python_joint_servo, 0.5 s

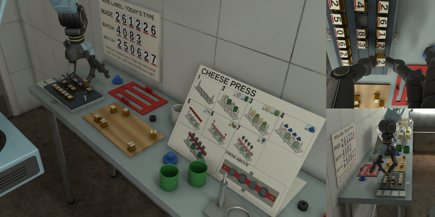R joints -32 37 3 109 -7 32 41, 590 351 75, 4 -1 -100, 100 -2 4, 12, tips 0 -19 175, 30 101 174, 0 17 177, -30 95 177. Torso joints 498. Camera -25 -728 735, 59 58 -56, 71 -71 1
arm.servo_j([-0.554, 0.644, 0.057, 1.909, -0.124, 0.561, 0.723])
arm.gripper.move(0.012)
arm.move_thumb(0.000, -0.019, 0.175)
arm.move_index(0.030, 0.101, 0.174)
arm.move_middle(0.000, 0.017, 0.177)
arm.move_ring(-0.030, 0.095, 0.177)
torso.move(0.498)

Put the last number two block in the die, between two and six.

arm.servo_j([-0.558, 0.658, 0.052, 1.912, -0.123, 0.536, 0.732])
arm.gripper.move(0.000)
arm.move_thumb(0.000, 0.001, 0.166)
arm.move_index(0.030, 0.100, 0.174)
arm.move_middle(0.000, -0.015, 0.161)
arm.move_ring(-0.030, 0.094, 0.177)
